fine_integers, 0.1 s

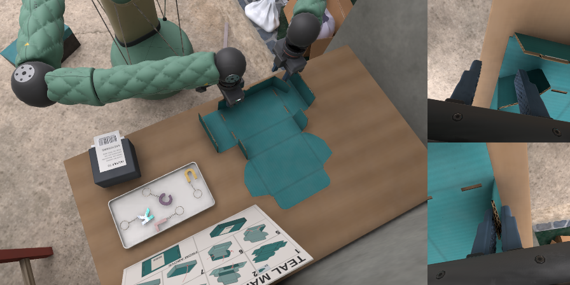R 815 -64 42, 1 7 -100, -99 15 0, 8. L 836 144 41, -2 -7 -100, 99 -15 -1, 44. Base. Camera 1122 -373 849, -25 21 -94, 59 81 2
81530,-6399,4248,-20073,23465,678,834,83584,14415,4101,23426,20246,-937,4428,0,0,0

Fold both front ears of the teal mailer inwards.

81483,-6402,4230,-20221,23347,709,0,84505,12619,4114,23400,20237,-882,4450,0,1,4
